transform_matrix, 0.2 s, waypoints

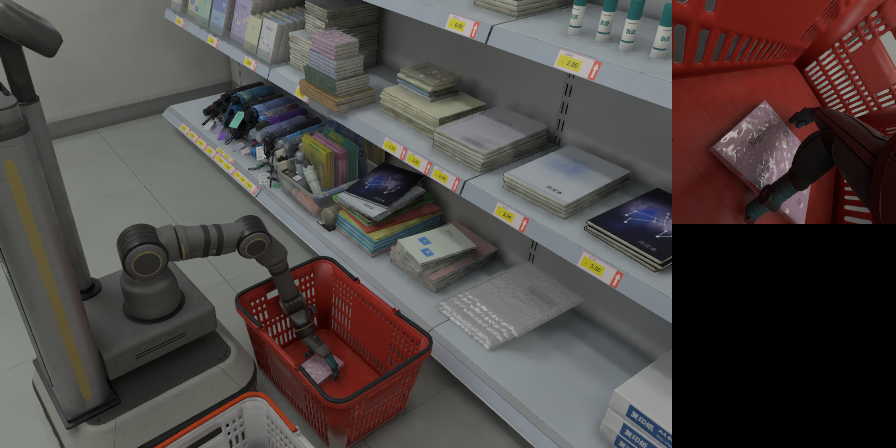R 450 -152 15, -7 -2 -100, 16 -99 1, 81, tips 13 -23 96, 18 100 97, 3 103 96. Base. Camera -290 -1175 1378, 51 65 -56, 79 -62 0
matrix: 0.985 0.159 -0.069 0.450 0.158 -0.987 -0.021 -0.152 -0.071 0.009 -0.997 0.015; gripper: 0.081; thumb: 0.013 -0.023 0.096; index: 0.018 0.100 0.097; middle: 0.003 0.103 0.096
base: 0.000 0.000 0.000

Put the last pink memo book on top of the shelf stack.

matrix: 0.986 0.156 -0.066 0.449 0.155 -0.988 -0.025 -0.147 -0.069 0.014 -0.998 0.017; thumb: 0.013 -0.021 0.097; index: 0.018 0.098 0.099; middle: 0.003 0.098 0.100
